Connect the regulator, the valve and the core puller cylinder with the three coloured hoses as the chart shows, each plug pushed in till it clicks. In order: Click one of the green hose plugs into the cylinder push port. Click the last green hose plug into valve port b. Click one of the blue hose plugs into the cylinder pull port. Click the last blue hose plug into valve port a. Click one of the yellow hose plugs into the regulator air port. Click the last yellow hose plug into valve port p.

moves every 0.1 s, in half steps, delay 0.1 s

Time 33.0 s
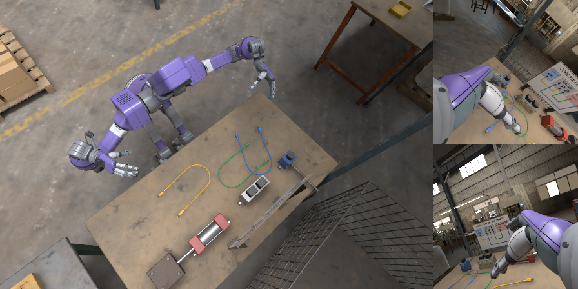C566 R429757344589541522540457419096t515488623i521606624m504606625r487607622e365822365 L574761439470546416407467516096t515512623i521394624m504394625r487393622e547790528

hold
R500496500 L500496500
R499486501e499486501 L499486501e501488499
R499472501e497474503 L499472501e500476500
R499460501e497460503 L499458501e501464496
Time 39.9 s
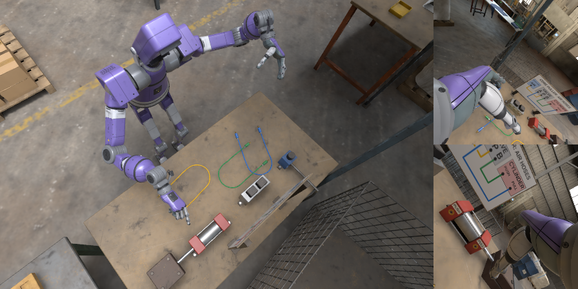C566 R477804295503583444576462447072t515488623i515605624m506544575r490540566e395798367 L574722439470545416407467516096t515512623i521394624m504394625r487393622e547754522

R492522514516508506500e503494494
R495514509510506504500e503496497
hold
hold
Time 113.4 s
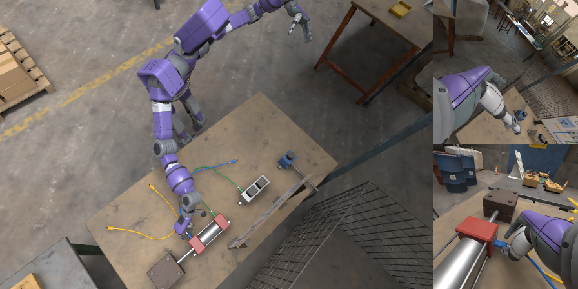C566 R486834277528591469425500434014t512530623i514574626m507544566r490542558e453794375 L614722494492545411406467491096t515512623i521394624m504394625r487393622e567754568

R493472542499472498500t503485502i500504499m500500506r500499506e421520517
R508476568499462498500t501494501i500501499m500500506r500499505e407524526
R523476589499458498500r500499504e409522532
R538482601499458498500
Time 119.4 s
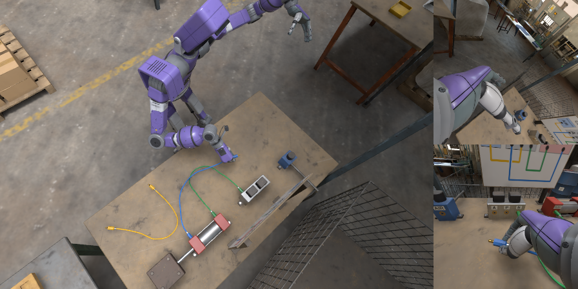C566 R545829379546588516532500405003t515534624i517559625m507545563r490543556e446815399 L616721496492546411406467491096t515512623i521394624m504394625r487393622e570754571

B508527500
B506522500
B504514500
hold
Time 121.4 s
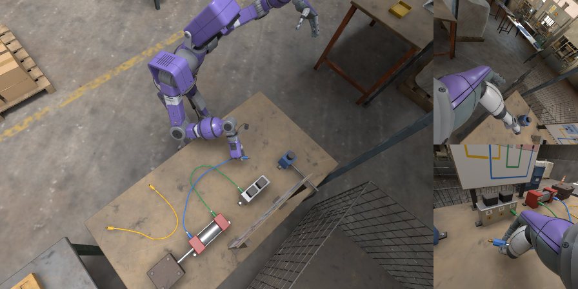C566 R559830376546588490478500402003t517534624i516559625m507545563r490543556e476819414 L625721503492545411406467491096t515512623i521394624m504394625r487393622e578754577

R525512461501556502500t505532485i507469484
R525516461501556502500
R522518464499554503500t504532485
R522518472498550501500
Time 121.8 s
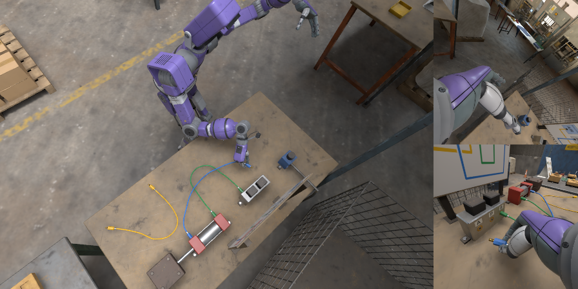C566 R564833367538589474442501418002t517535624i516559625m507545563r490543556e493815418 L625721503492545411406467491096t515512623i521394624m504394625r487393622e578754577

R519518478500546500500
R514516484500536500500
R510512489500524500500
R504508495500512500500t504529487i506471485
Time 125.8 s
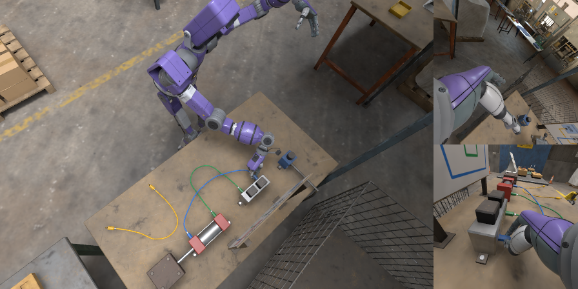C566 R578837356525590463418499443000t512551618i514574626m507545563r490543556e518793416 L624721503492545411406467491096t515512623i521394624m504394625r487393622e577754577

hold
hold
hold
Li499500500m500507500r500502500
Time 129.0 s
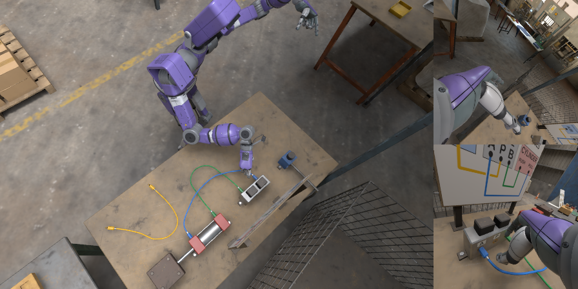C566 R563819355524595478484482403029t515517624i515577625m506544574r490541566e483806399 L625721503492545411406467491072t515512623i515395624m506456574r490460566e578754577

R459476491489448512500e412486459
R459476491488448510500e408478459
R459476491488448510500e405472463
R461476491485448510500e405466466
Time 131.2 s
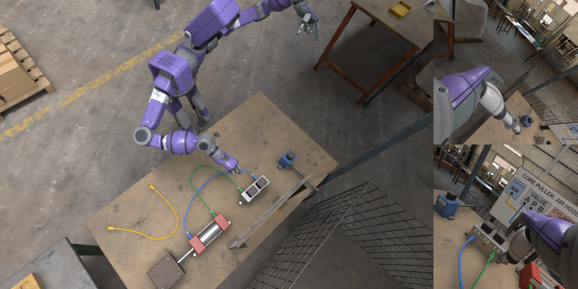C566 R542804351534591477576459449029t515517624i515577625m506544574r490541566e433780383 L629730495490551414405470493072t515512623i515395624m506456574r490460566e580757573

L538624377523520483500e534560424
L524648355527526478500e530572412
L501664338529532475500e522580403
L473668327528538470500e510584396
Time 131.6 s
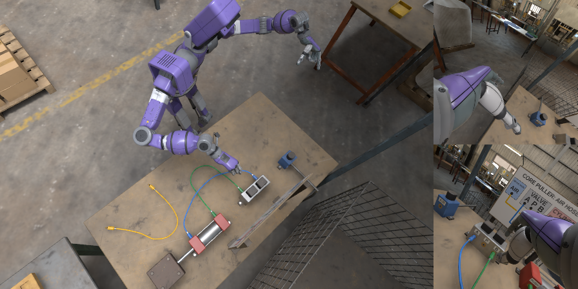C566 R542804351533591477576459449029t515517624i515577625m506544574r490541566e433780383 L634759468484567427402484507072t515512623i515395624m506456574r490460566e586771555

L444670318527544464500e497590391
L417654325523546462500e485588394
L391642332519548459500e471586395
L376614349512548459500e461576404
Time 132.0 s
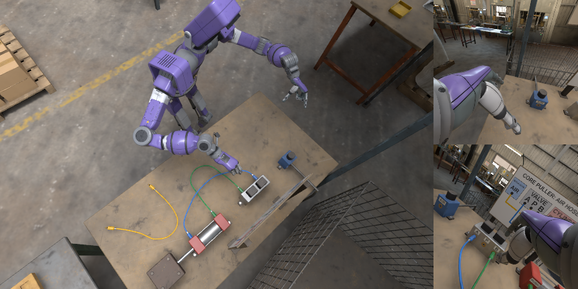C566 R542804351533591477576459449029t515517624i515577625m506544574r490541566e433780383 L618792433483583446408505538072t515512623i515395624m506456574r490460566e584789533

L369588365507546462500e455566415
L371570386505542466500e455556425
L390546413501532471500e459542443
L412530435498526478500e466532458
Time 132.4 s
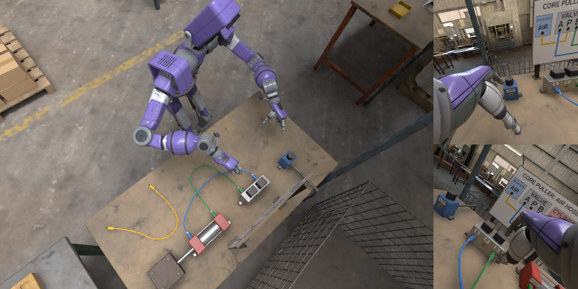C566 R542804351534591477576459449029t515517624i515577625m506544574r490541566e433780383 L593807410489588454426524563072t515512623i515395624m506456574r490460566e575800517

L444516460496516486500
L475508483
R500498500 L493500497499502498500
hold
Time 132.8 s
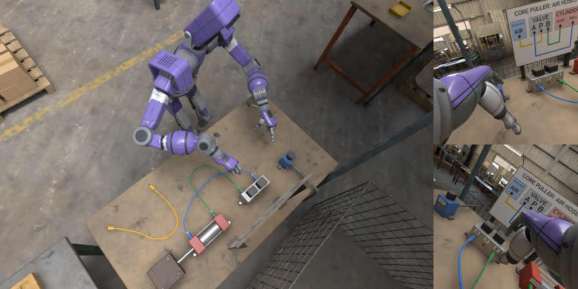C566 R542804351534591477576459449029t515517624i515577625m506544574r490541566e433780383 L585809404491588453433529568072t515512623i515395624m506456574r490460566e572803514

hold
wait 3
B500498498
B501496495
B501493491
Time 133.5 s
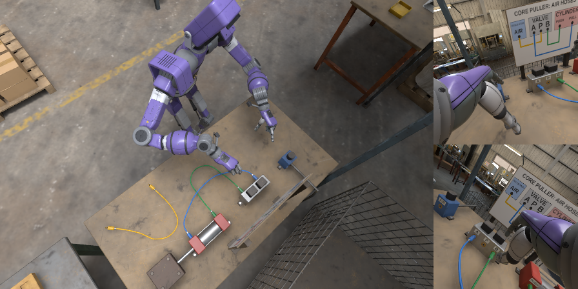C566 R541804351533591477576459449029t515517624i515577625m506544574r490541566e432780382 L585809404491588453433529568072t515512623i515395624m506456574r490460566e572803513

B502489486
L499500498 B502485482
B503482478
B503479475
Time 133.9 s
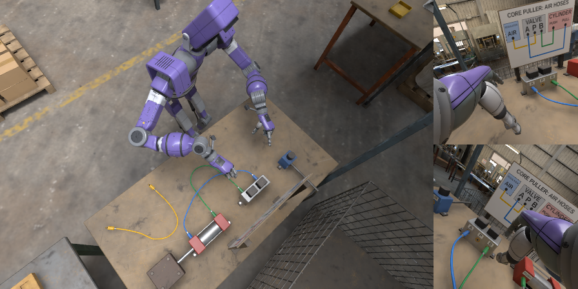C566 R533804344533591475573459446029t515517624i515577625m506544574r490541566e424780380 L579809395489588454436529571072t515512623i515395624m506456574r490460566e570803503

B504476471
B504474467
B504472464
B504469461
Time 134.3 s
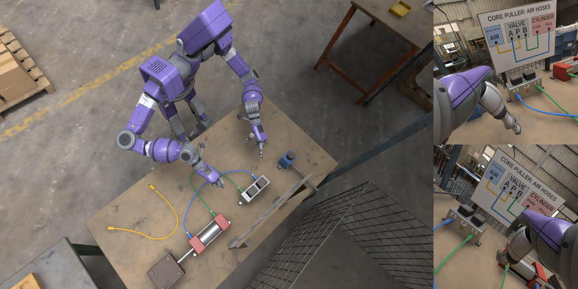C566 R516804330530591473568459440029t515517624i515577625m506544574r490541566e409780376 L565809378485588455442529576072t515512623i515395624m506456574r490460566e566803485

B505466459
B505464456
B505463454
B505462453
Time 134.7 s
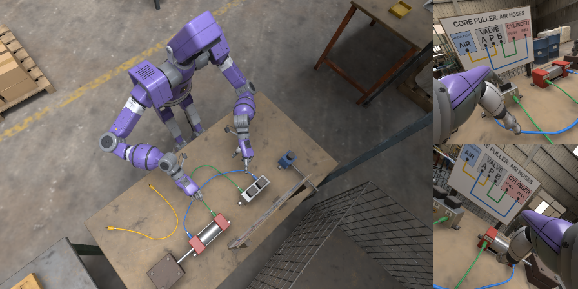C566 R489804314527591469561459432029t515517624i515577625m506544574r490541566e388780372 L544809355480588457452529583072t515512623i515395624m506456574r490460566e557803462

B506460451
B506459449
B506458447
B505457447
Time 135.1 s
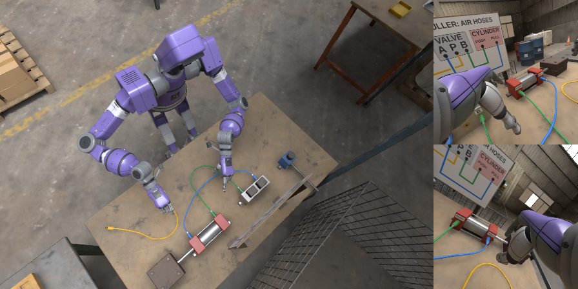C566 R456804300522591466550459424029t515517624i515577625m506544574r490541566e363780372 L516809333474588460464529589072t515512623i515395624m506456574r490460566e544803436

B505458448
B505458449
B505459450
B506459450
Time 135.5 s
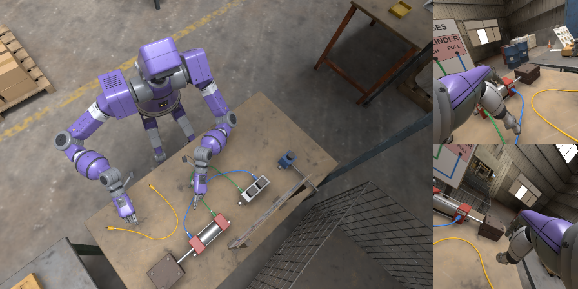C566 R418804291517591463538459417029t515517624i515577625m506544574r490541566e338780375 L483809314468588465478529593072t515512623i515395624m506456574r490460566e526803412

B506461452
B505462453
B505464455
B505465456
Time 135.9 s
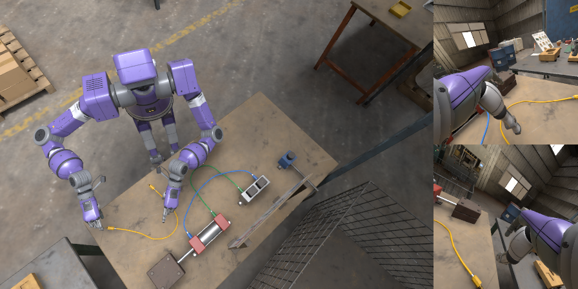C566 R383804286512591461527459413029t515517624i515577625m506544574r490541566e315780381 L450809301464588470491529595072t515512623i515395624m506456574r490460566e506803392

B504468460
B504469462
B504472466
B504475469
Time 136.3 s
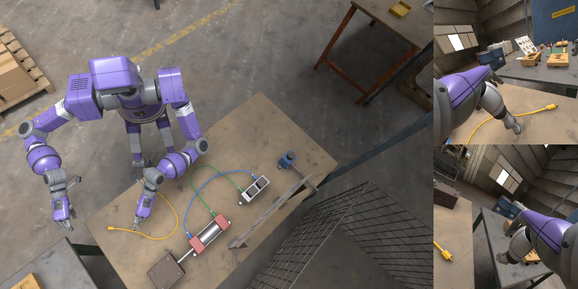C566 R353804287507591460516459410029t515517624i515577625m506544574r490541566e298780388 L422809294460588474502529596072t515512623i515395624m506456574r490460566e489803378

B504478472
B503481476
B503484480
B502487483
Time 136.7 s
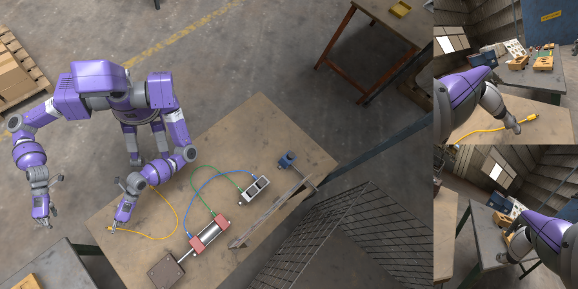C566 R334804289504591459509459409029t515517624i515577625m506544574r490541566e287780394 L402809290458588477509529595072t515512623i515395624m506456574r490460566e477803370

B502490488
B501493492
hold
hold
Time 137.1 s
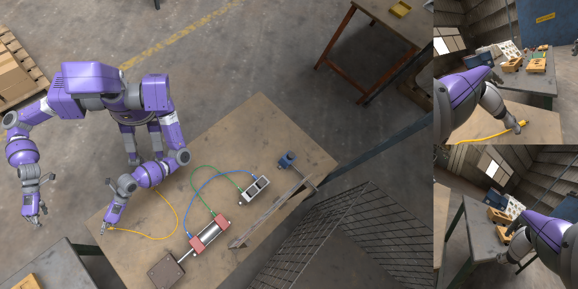C566 R325804291503591459506459409029t515517624i515577625m506544574r490541566e283780396 L394809289458588478512529595072t515512623i515395624m506456574r490460566e472803367

hold
hold
hold
hold
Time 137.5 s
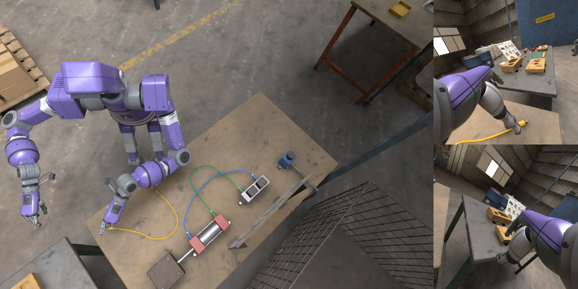C566 R326804291503591459507459409029t515517624i515577625m506544574r490541566e284780396 L395809290458588478512529595072t515512623i515395624m506456574r490460566e473803367

hold
hold
hold
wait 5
L500520496508498501500t500495502i500511502
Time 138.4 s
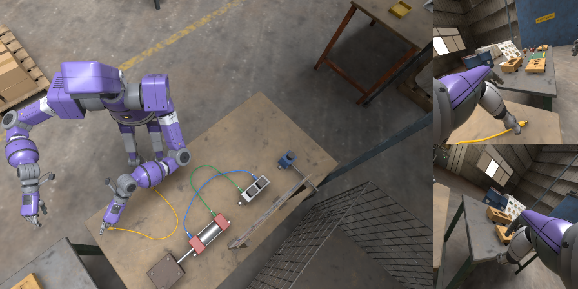C566 R326804291503591459507459409029t515517624i515577625m506544574r490541566e283780396 L394809290458588478512529595072t515512623i515395624m506456574r490460566e473803367

L503544492516498502500t500490502i500516502
L504568484524498502500t500489501i500516501
L506582480528496503500t500488500i500511500
L506590480528496503500t500490500i500511500
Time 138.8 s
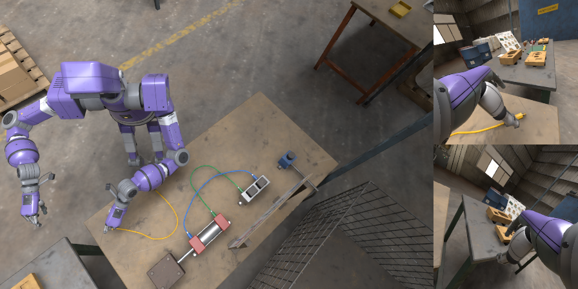C566 R326804291503591459507459409029t515517624i515577625m506544574r490541566e283780396 L395822287457590491510515598050t515500625i515413625m506456574r490460566e470803367

L506584482524496502500t500489500i500510500
L505568488518496502500t500489500i500504500
L503548494512498501500t500490500i500503500
L502526498t500491499i501513498m500500499r500500499
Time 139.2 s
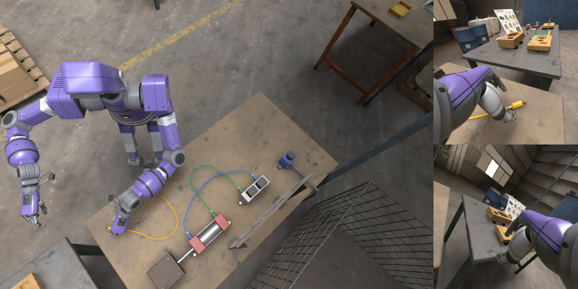C566 R326804291503591459507459409029t515517624i515577625m506544574r490541566e283780396 L396836285456590503508501600033t515487625i515421626m506456574r490460566e466804367

Lt500501500i500502500m500501500r501500500
Lt500501500i500501500
Lt500501500i499494501m500500501r500500501
L498502500t500497500i500503500
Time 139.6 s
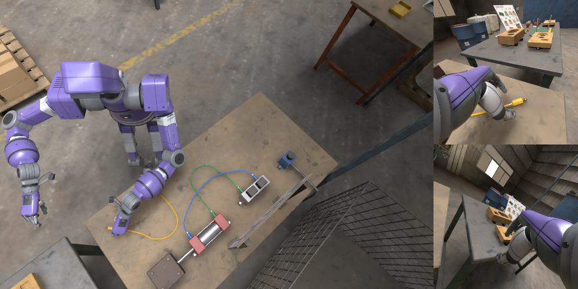C566 R326804291503591459507459409029t515517624i515577625m506544574r490541566e283780396 L396837285456590503508500600029t515485625i515425625m506457574r490460566e466804367

L492508499t500494500i500505500
L486518499
L480526500502500500500t500495500i500505500
L480530500t500496500i500505500
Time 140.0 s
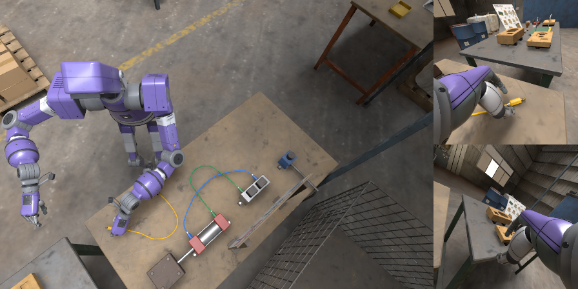C566 R326804291503591459507459409029t515517624i515577625m506544574r490541566e283780396 L393840285456590504508500600021t515479625i516429625m506457574r490460566e463805367

L484528500t500496500i500505500
L488526501t500495500i500505500
L494518499t500495500i500505500
L498510500t500495500i500505500
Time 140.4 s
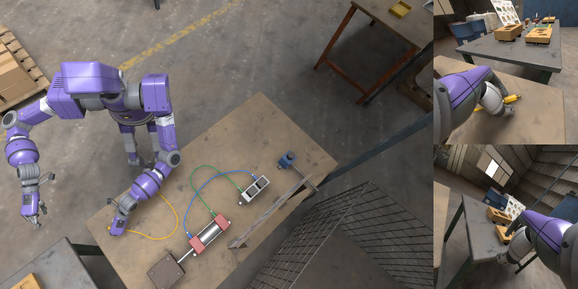C566 R326804291503591459507459409029t515517624i515577625m506544574r490541566e284780396 L391846285456589504508499600013t516474625i516435626m506457574r490460566e461806367

L500506500t499495500i500506500
Lt499495500i500506500
Lt499495500i500506500
Lt500494500
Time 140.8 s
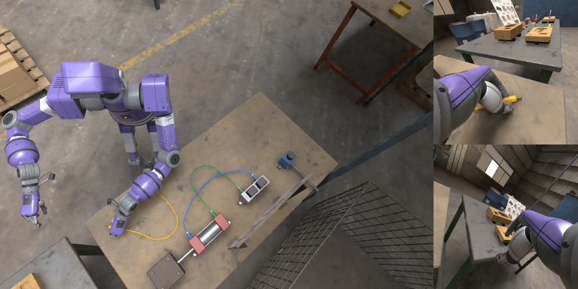C566 R326804291503591459507459409029t515517624i515577625m506544574r490541566e283780396 L391846285456589504508499600006t515470625i516441626m506456574r490460566e460806367

Lt501487496i502513495m500500499r500500498
Lt503475490i505525488m500500497r500500497
Lt503470486i506529484
L500498500t502477491i504521490m500500497r500500497
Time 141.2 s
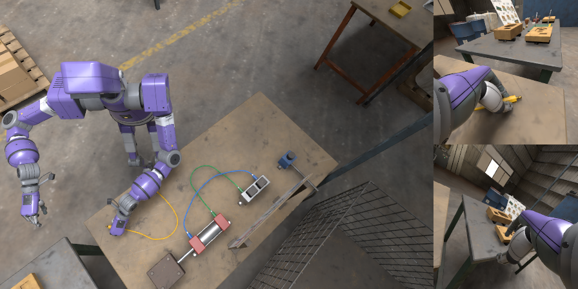C566 R326804291503591459507459409029t515517624i515577625m506544574r490541566e283780396 L391846285456590504508499600003t516468624i516443625m506456572r490460564e460806367

L500482500t501484494i503514494m500500497r500500497e509492495
L500462500498500500500t501485495m500500497e513488491
L497440506496496496500i502516494m500500497r500500497
L492428515493492493500m500500497
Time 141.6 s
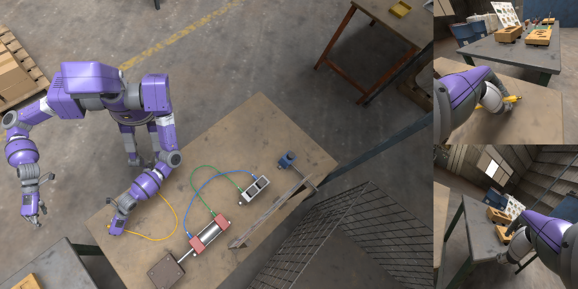C566 R326804291503591459507459409029t515517624i515577625m506544574r490541566e283780396 L391840285457590502507501600004t515468624i517442625m506456569r490460561e462805366

L490420521489488489500t502483494i502517493m500500497r500499497
L489422525487484487500t503480493i503521491m500500497r500499497
L487420527487484487500t503476491i504524489m500500497
L489422531487482489500t504473489i504527487m500500497r500499498
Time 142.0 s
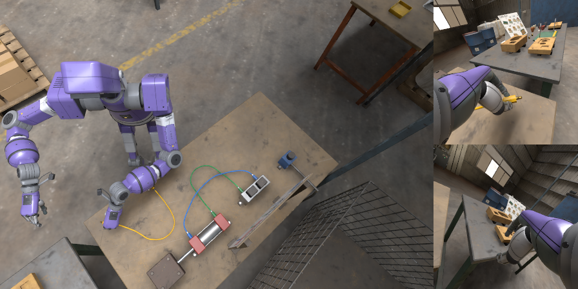C566 R326804291503591459507459409029t515517624i515577625m506544574r490541566e284780396 L389823290464593490497509600003t515468624i518443625m506456565r490459557e461804365

L499424534489478491500t504470487i504530484m500499498e487492491
L508428539488472495500t505467485i507532482r500498499e489494493
L516430544488468499500e486498495
L518438544490466501500e482502496
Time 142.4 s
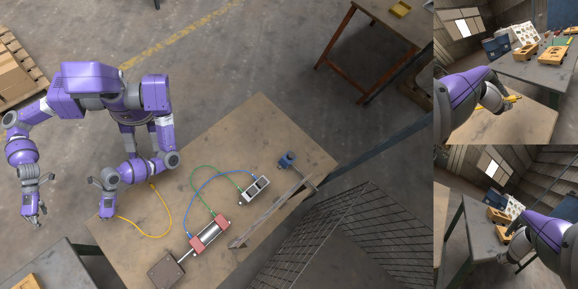C566 R326804291503591459507459409029t515517624i515577625m506544574r490541566e284780396 L391808297471592476479519596003t515467624i516443625m506455563r490457556e459804364

L516448538492470499500
L513460527494478499500
L507480515
L502494504500496500500t505470487i506529485
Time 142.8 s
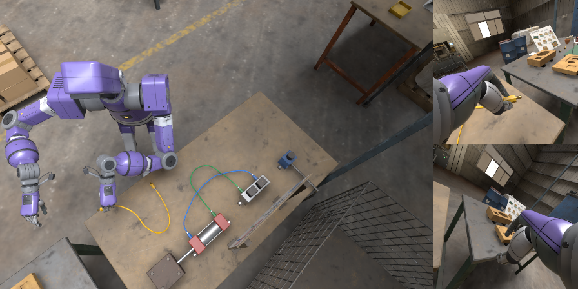C566 R326804291503591459507459409029t515517624i515577625m506544574r490541566e283780396 L394800303475591467464523590003t515467624i516443625m506455563r490457556e456804364

Lt504478492i504522490m500500499
L500500500t503485495i503515494r500500499
hold
hold
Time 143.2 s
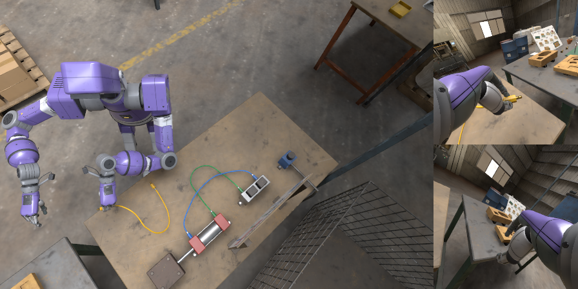C566 R326804291503591459507459409029t515517624i515577625m506544574r490541566e283780396 L394800303475591467464523590004t516468624i517442625m506455562r490457555e456804364

Lr500500501
hold
hold
hold
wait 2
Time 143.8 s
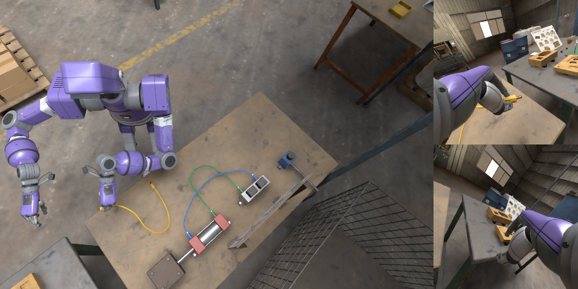C566 R326804291503591459507459409029t515517624i515577625m506544574r490541566e283780396 L394800303475591467464523590004t516468624i517442625m506455562r490457556e456803364

B499501502
B497505510
B493512525
B488520541
B484527553
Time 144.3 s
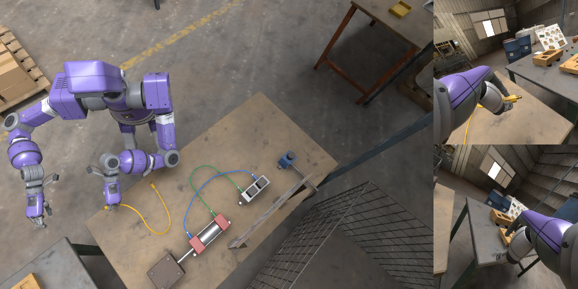C566 R338804289506591460512459409029t515517624i515577625m506544574r490541566e290780392 L405800305477591466458523588004t516468624i517442625m506455562r490457556e464803370

B481531561
Lt503485496 B479532567
B479532567
B480531564
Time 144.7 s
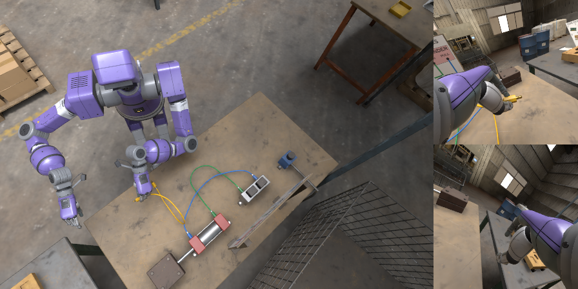C566 R377804289512591461529459413029t515517624i515577625m506544574r490541566e311780382 L440800318483591462443522579004t516468624i517443625m506455562r490457556e486803392

B483527555
B488520542
Lt503484495 B492513528
Lt504479492i503520491 B497505512
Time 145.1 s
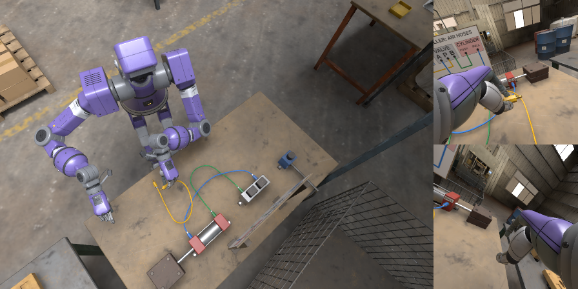C566 R405804294517591463540459418029t515517624i515577625m506544574r490541566e326780377 L463799331488591460433523571004t516468624i517443625m506455562r490457556e498804410

Lt503480493i502519492
Lt503484495i499516494
Lt504485495i496517493
Li502516494
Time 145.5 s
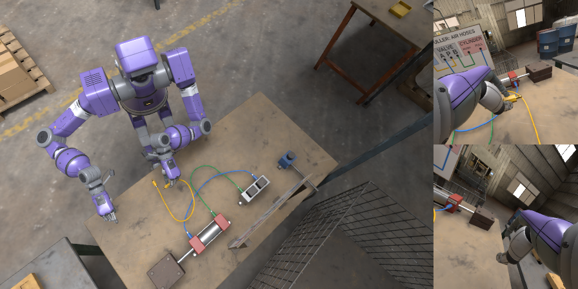C566 R405804294518591463540459418029t515517624i515577625m506544574r490541566e326780376 L463800330489591460433523570004t517468624i516442626m506455562r490457556e498804410

Li502515494
hold
hold
hold
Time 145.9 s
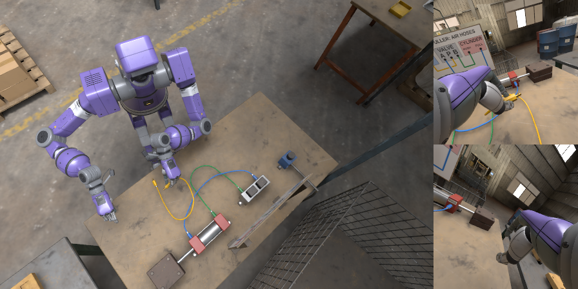C566 R405804294518591463540459418029t515517624i515577625m506544574r490541566e326780377 L463800331489591460433523570004t519468624i516442625m506455562r490457556e499803410

hold
Lt500485495
hold
hold
